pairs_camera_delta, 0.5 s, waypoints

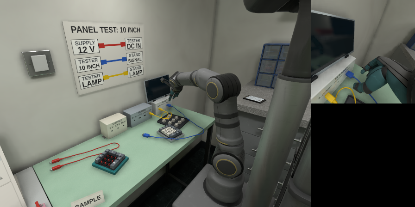R 102 -31 1020, -34 71 62, 63 -32 71, 19, tips 13 17 104, 13 61 106, 6 36 62. Base. Camera 481, -2 -92 -39

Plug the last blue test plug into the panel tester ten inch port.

position x=-77 y=+85 z=-174 rotation rx=-0.5 ry=-5.9 rz=-2.2 grip=+1 thumb thumb_x=+0 thumb_y=-1 thumb_z=+0 index index_x=+0 index_y=+0 index_z=+0 middle middle_x=+0 middle_y=+0 middle_z=-1 | base forward=+0 left=+0 turn_left=+0.0
